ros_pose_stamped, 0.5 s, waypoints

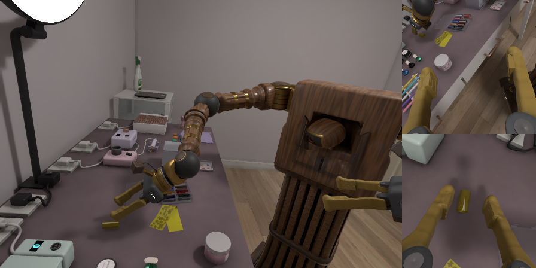R 697 -331 66, 64 -47 -60, -59 -81 0, 43. L 431 87 223, -1 -90 -44, -100 2 0, 100. Camera 939 115 464, -73 -60 -34, -66 74 11
right_pose: {position: {x: 0.6965, y: -0.3307, z: 0.0657}, orientation: {x: 0.851, y: -0.277, z: 0.424, w: 0.140}}
right_gripper: {position: 0.0434}
left_pose: {position: {x: 0.4312, y: 0.0873, z: 0.2231}, orientation: {x: 0.595, y: -0.605, z: 0.373, w: 0.376}}
left_gripper: {position: 0.1000}

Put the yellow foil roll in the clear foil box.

right_pose: {position: {x: 0.7031, y: -0.3348, z: 0.0359}, orientation: {x: 0.851, y: -0.278, z: 0.424, w: 0.136}}
right_gripper: {position: 0.0324}
left_pose: {position: {x: 0.4313, y: 0.0872, z: 0.2230}, orientation: {x: 0.595, y: -0.605, z: 0.373, w: 0.375}}
